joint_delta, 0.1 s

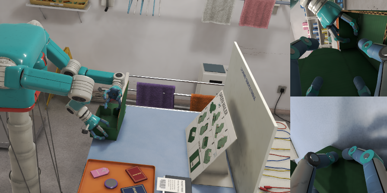R joints 86 25 -120 111 27 -77 12, 451 -129 31, 71 -9 -70, -31 85 -43, 23, tips 0 -10 123, 16 0 123, 0 27 123, -24 0 123. L joints 34 14 -14 62 101 -85 -45, 474 57 104, -17 -97 -17, -65 24 -72, 78, tips 0 46 123, 46 0 123, 0 -45 123, -44 0 123. Torso joints 559. Base. Camera 481 -1591 1087, 9 87 -49, 99 -5 9

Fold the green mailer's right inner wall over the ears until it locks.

R491496511485502489518497t500505500i500500500m500500500r500500500 L496495502478502496480512t500511499i500500501m500500501r492500499 B500500500
